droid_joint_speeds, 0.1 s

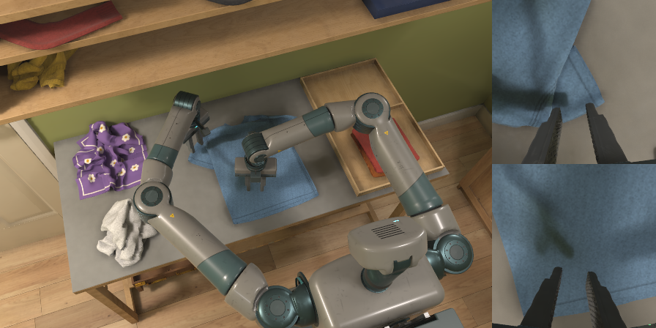R joints 107 -3 -100 92 -74 79 -69, 510 149 868, 1 0 -100, -33 -95 0, 34. L joints 97 36 -94 71 94 -89 -113, 741 300 857, 3 -1 -100, -53 85 -2, 34. Torso joints 553. Base. Camera -106 368 2191, 47 -14 -87, -30 -95 -1

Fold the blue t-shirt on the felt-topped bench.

[-0.06, -0.38, 0.06, -0.09, -0.09, -0.01, -0.27, 0.73, -0.03, 0.07, 0.02, 0.09, 0.01, -0.04, -0.53, 0.73, 0.000, 0.000, 0.000, 0.00]
